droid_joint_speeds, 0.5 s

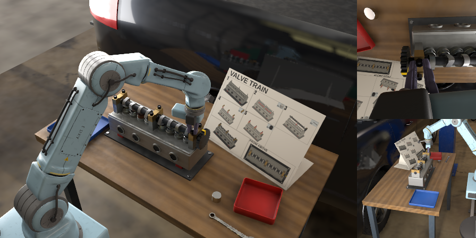R joints 11 33 -11 90 -12 68 127, 577 -172 192, 0 0 -100, -19 98 0, 12. Torso joints 493. Base. Camera -224 -666 1030, 63 44 -64, 57 -82 0

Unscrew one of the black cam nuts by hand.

[0.35, 0.00, 0.56, -0.02, -0.37, 0.00, -1.87, 1.00, 0.000, 0.000, 0.000, 0.000]
